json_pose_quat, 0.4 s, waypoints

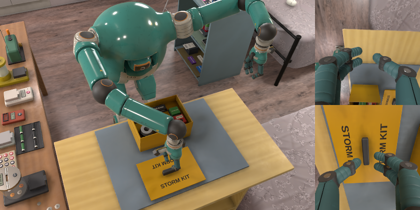R 644 -46 797, -2 0 -100, -100 -2 2, 24, tips 0 -21 146, 12 20 146, -12 20 146. L 416 455 927, 0 1 -100, 100 0 0, 19, tips 0 19 145, 12 -18 146, -12 -17 147. Base. Camera 1184 -361 1893, -59 26 -76, 37 93 3
{"right": {"position": [0.644, -0.046, 0.797], "rotation": [0.007, 0.714, -0.700, -0.006], "gripper": 0.024, "thumb": [0.000, -0.021, 0.146], "index": [0.012, 0.020, 0.146], "middle": [-0.012, 0.020, 0.146]}, "left": {"position": [0.416, 0.455, 0.927], "rotation": [0.002, -0.709, -0.705, -0.002], "gripper": 0.019, "thumb": [0.000, 0.019, 0.145], "index": [0.012, -0.018, 0.146], "middle": [-0.012, -0.017, 0.147]}, "base": [0.000, 0.000, 0.000]}

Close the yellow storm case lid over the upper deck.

{"right": {"position": [0.647, -0.046, 0.738], "rotation": [0.001, 0.711, -0.704, 0.001], "thumb": [0.000, -0.022, 0.146], "index": [0.012, 0.020, 0.147]}, "left": {"rotation": [0.002, -0.709, -0.705, -0.003], "gripper": 0.020, "middle": [-0.012, -0.018, 0.147]}}
